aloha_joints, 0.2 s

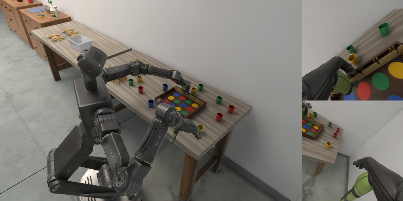R joints -10 86 55 116 91 -99 22, 349 -431 292, 0 0 -100, 100 0 0, 96, tips 15 -12 123, 21 106 124, 4 106 125, -13 107 122, -28 104 102. L joints 88 15 -98 51 55 -63 69, 716 155 54, 7 3 -100, -93 -36 -8, 9, tips 16 -28 124, 25 -52 125, 5 -52 125, -10 -43 56, -22 -42 51. Torso joints 338. Base. Camera -30 -977 1012, 29 73 -62, 93 -38 0
[1.530, 0.257, -1.708, 0.882, 0.960, -1.092, 1.207, 0.09, 0.016, -0.028, 0.124, 0.025, -0.052, 0.125, 0.005, -0.052, 0.125, -0.010, -0.043, 0.056, -0.022, -0.042, 0.051, -0.170, 1.496, 0.960, 2.020, 1.587, -1.722, 0.392, 1.00, 0.015, -0.012, 0.123, 0.021, 0.106, 0.124, 0.004, 0.106, 0.125, -0.013, 0.107, 0.122, -0.028, 0.104, 0.102, 0.338, 0.000, 0.000, 0.000]

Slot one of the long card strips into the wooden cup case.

[1.530, 0.257, -1.708, 0.883, 0.960, -1.092, 1.207, 0.09, 0.015, -0.028, 0.124, 0.025, -0.052, 0.125, 0.005, -0.052, 0.125, -0.011, -0.043, 0.055, -0.022, -0.042, 0.051, -0.170, 1.496, 0.960, 2.020, 1.587, -1.722, 0.393, 1.00, 0.015, -0.012, 0.123, 0.021, 0.106, 0.124, 0.004, 0.106, 0.125, -0.013, 0.107, 0.122, -0.028, 0.104, 0.102, 0.338, 0.000, 0.000, 0.000]
